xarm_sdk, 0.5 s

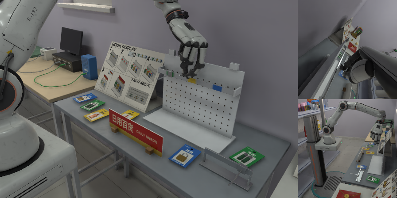R 655 -185 261, -12 2 -99, -16 -99 0, 0, tips 21 56 176, 34 76 178, 9 77 177, -14 61 79, -31 60 72. Base. Camera -104 -550 542, 73 53 -43, 59 -81 1
arm.set_servo_cartesian([655.1, -185.3, 260.6, 180.0, 6.9, -9.2])
arm.set_gripper_position(0)
arm.move_thumb(21.2, 55.7, 176.4)
arm.move_index(34.1, 75.6, 178.2)
arm.move_middle(9.0, 77.3, 177.4)
arm.move_ring(-14.0, 61.2, 79.3)
arm.move_little(-31.3, 59.7, 72.3)
base.move(0.0, 0.0, 0.0)

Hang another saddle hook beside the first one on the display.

arm.set_servo_cartesian([658.1, -186.3, 251.3, 180.1, 7.6, -10.2])
arm.move_thumb(22.9, 66.5, 173.2)
arm.move_index(32.1, 69.7, 175.8)
arm.move_middle(8.7, 73.0, 175.5)
arm.move_ring(-14.3, 60.9, 79.4)
arm.move_little(-30.8, 59.6, 72.3)
